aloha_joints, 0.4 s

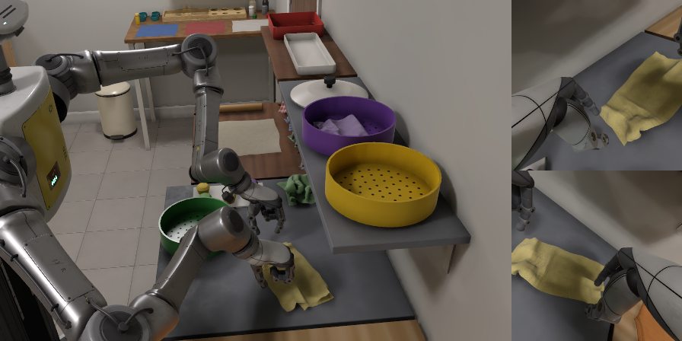R joints 44 54 -66 118 24 -69 76, 622 -177 67, 4 5 -100, 100 8 4, 22, tips 14 24 134, 16 78 136, 7 47 80, -11 44 72. L joints 89 35 -115 111 34 -62 126, 624 19 62, 1 -6 -100, -100 -6 -1, 23, tips 14 -23 135, 17 -78 136, 7 -47 80, -11 -43 72. Torso joints 735. Base. Camera 524 -1027 919, 6 84 -54, 100 -9 -3
[1.550, 0.612, -2.005, 1.940, 0.589, -1.091, 2.204, 0.22, 0.014, -0.023, 0.135, 0.017, -0.078, 0.136, 0.007, -0.047, 0.080, -0.011, -0.043, 0.072, 0.772, 0.937, -1.149, 2.066, 0.413, -1.196, 1.333, 0.21, 0.014, 0.024, 0.134, 0.016, 0.078, 0.136, 0.007, 0.047, 0.080, -0.011, 0.044, 0.072, 0.735, 0.000, 0.000, 0.000]

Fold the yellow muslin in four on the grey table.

[1.580, 0.521, -1.972, 1.948, 0.760, -1.290, 2.325, 0.20, 0.014, -0.024, 0.134, 0.016, -0.077, 0.136, 0.007, -0.047, 0.079, -0.011, -0.043, 0.072, 0.830, 1.041, -1.201, 2.051, 0.547, -1.035, 1.139, 0.21, 0.014, 0.024, 0.134, 0.016, 0.077, 0.136, 0.007, 0.047, 0.081, -0.011, 0.044, 0.072, 0.734, 0.000, 0.000, 0.000]
